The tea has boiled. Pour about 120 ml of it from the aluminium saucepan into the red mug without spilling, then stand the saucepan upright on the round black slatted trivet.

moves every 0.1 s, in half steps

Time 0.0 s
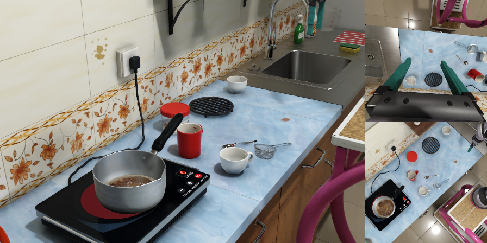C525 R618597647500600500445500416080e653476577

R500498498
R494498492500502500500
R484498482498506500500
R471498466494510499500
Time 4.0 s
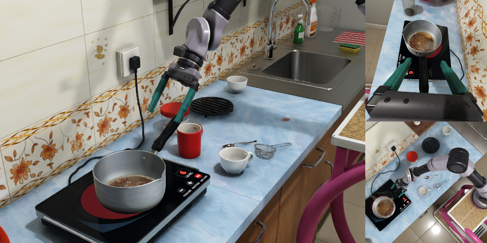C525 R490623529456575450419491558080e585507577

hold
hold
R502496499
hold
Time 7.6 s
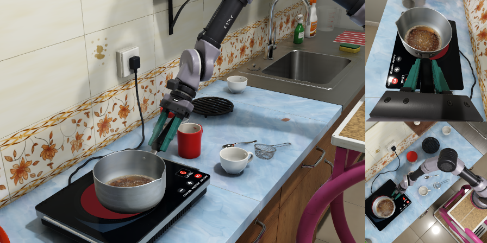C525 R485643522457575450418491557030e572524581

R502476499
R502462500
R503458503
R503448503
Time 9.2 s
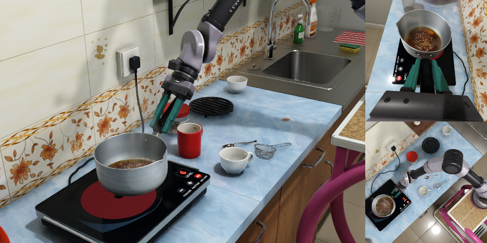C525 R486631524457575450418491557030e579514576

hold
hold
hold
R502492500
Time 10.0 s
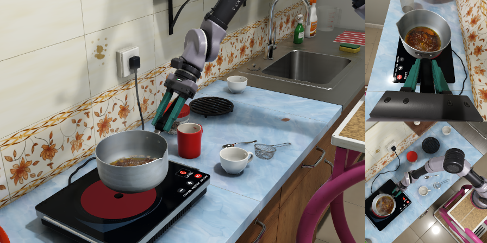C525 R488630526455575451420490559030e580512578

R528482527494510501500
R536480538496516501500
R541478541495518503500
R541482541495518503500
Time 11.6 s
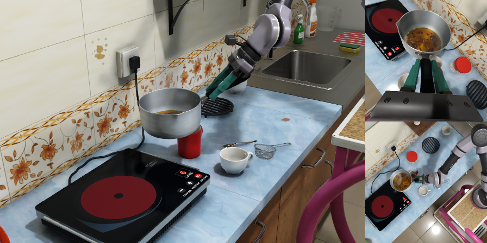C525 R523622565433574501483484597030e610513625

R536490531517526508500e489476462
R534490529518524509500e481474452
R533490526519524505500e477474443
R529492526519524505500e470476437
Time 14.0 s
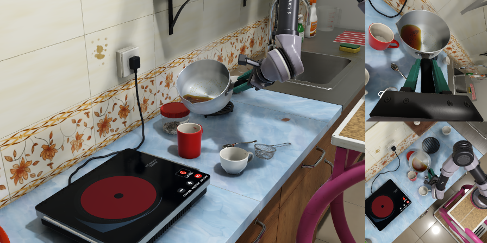C525 R546625591460553575538435566030e589507589

hold
R502494500505500505500
hold
hold
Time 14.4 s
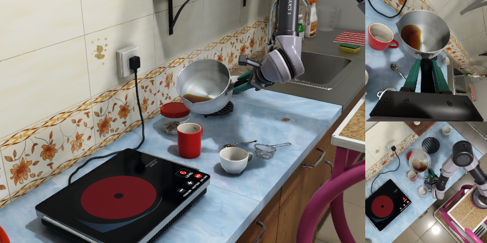C525 R546625591460553575538435566030e589507588

hold
hold
hold
hold
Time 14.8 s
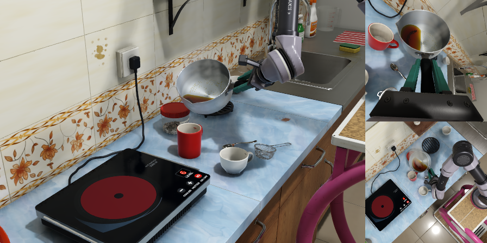C525 R546625591460553575538435566030e589507588

hold
hold
hold
hold
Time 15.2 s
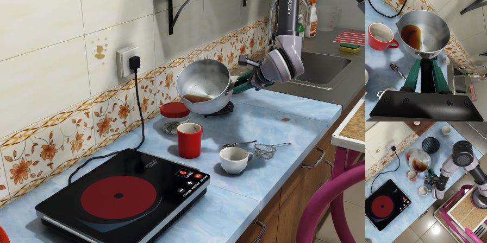C525 R546625591460553575538435566030e589507588

hold
hold
hold
hold
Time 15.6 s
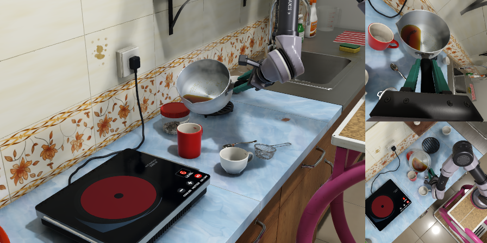C525 R546625591460553575538435566030e589507588

hold
hold
hold
hold
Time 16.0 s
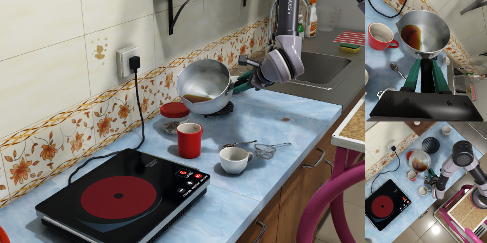C525 R546625591460553575538435566030e589507588

hold
hold
hold
hold
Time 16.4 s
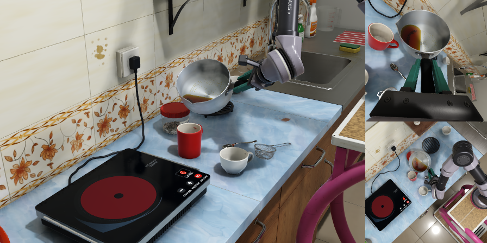C525 R546625591460553575538435566030e589507588

hold
hold
hold
hold
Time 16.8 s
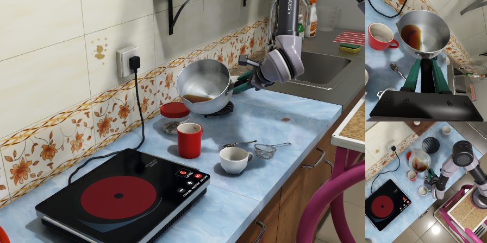C525 R546625591460553575538435566030e589507588

hold
hold
hold
hold
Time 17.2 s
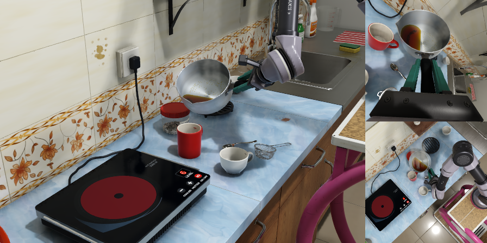C525 R546625591460553575538435566030e589507588

hold
hold
hold
hold
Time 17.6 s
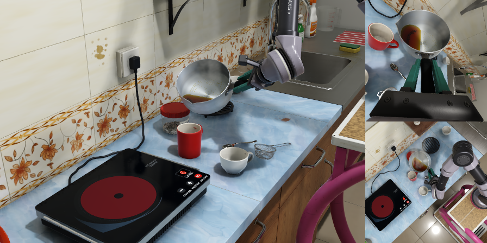C525 R546625591460553575538435566030e589507588

hold
hold
hold
hold
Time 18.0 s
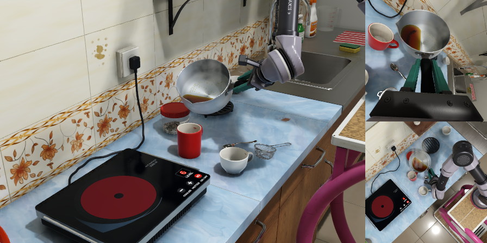C525 R546625591460553575538435566030e589507588

hold
hold
hold
hold
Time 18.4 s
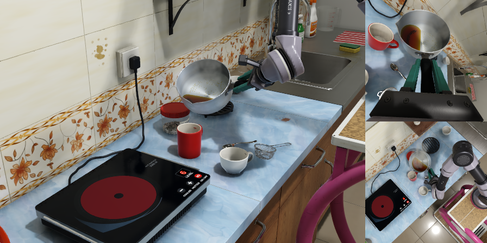C525 R546625591460553575538435566030e589507588

hold
hold
hold
hold
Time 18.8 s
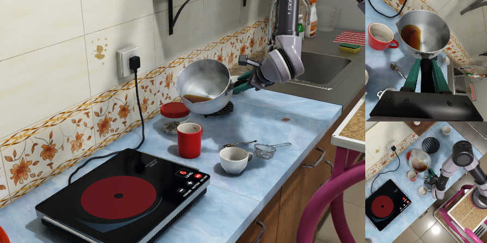C525 R546625591460553575538435566030e589507588

hold
hold
hold
hold
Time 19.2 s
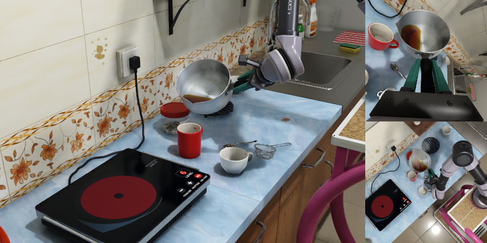C525 R546625591460553575538435566030e589507588

hold
hold
hold
hold
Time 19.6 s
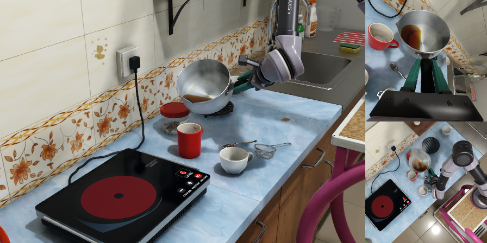C525 R546625591460553575538435566030e589507588

hold
hold
hold
hold
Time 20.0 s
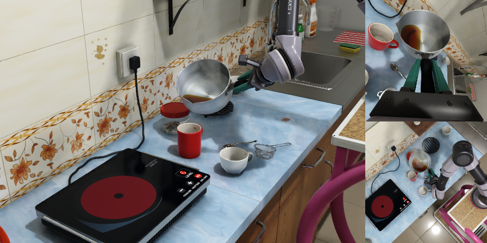C525 R546625591460553575538435566030e589507588

hold
hold
hold
hold
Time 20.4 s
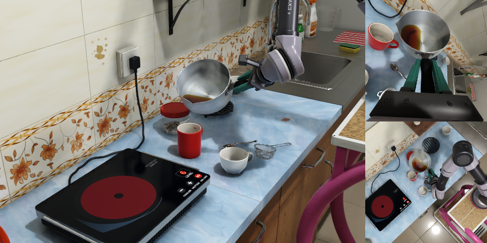C525 R546625591460553575538435566030e589507588

hold
hold
hold
hold
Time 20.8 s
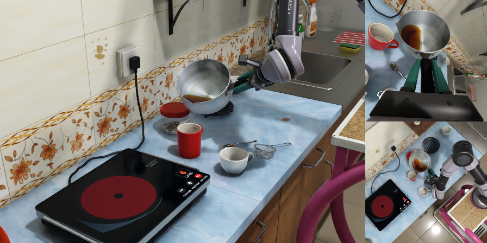C525 R546625591460553575538435566030e589507588

hold
hold
R501492496505500503500
R499490494508500502500
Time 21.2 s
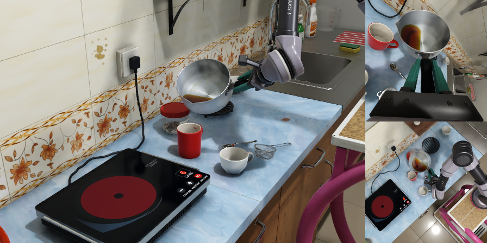C525 R546624591460552575538434565030e589507588

R498488491510500500500
R495488488513500499500
R492490482517498498500
R488496472519498496500
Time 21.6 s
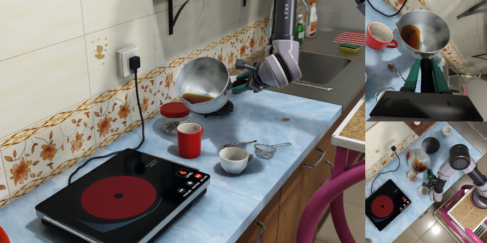C525 R544623588462547580535428559030e586508583

R486504466520498495500e459530455
R482510463522498493500e456538452
R484510465522498493500e457538446
R487508470524498494500e465534442
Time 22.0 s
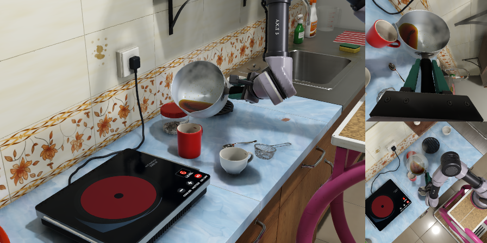C525 R541626582465539585529418549030e577515573

R493504480522500495500e474526448
R496502485519500496500e480522454
R497498489515498497500e486514464
R498498491515498497500e491512469
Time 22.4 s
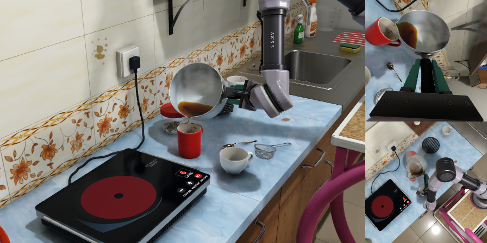C525 R540627579466531589524412540030e572521565

R499494494513500499500e492508473
R499494494510500500500e495506476
R499496496508500502500e496504483
R500496498508500502500e496504483
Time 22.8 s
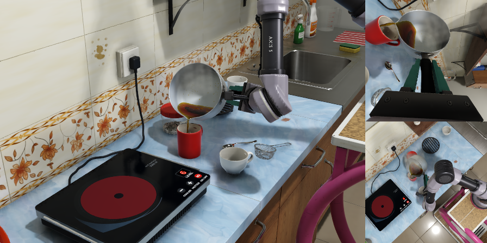C525 R539628578467528590522410536030e571522562

R501496496508500502500e498504483
R501494496508500502500e498504483
R501496496507500504500e498504483
R500496498507500504500e498502483
